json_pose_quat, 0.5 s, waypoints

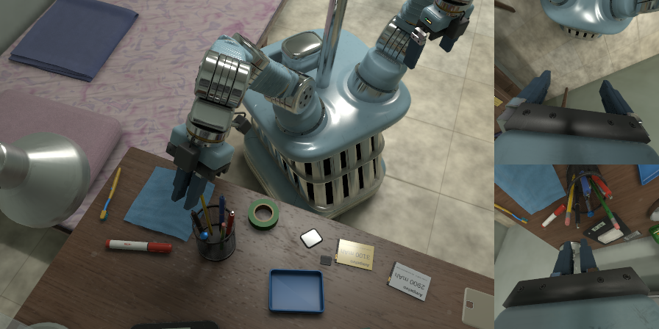R 385 -648 200, 21 -48 -85, 91 41 -1, 17. L 312 -26 176, 0 0 -100, 0 100 0, 94. Camera 754 -735 878, -47 26 -84, 49 87 0
{"right": {"position": [0.385, -0.648, 0.200], "rotation": [0.226, 0.522, 0.808, -0.151], "gripper": 0.017}, "left": {"position": [0.312, -0.026, 0.176], "rotation": [0.001, 0.000, -1.000, -0.001], "gripper": 0.094}}

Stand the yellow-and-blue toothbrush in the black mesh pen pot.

{"right": {"position": [0.246, -0.764, 0.095], "rotation": [0.166, 0.351, 0.919, -0.073], "gripper": 0.022}, "left": {"rotation": [0.000, 0.000, -1.000, 0.000]}}
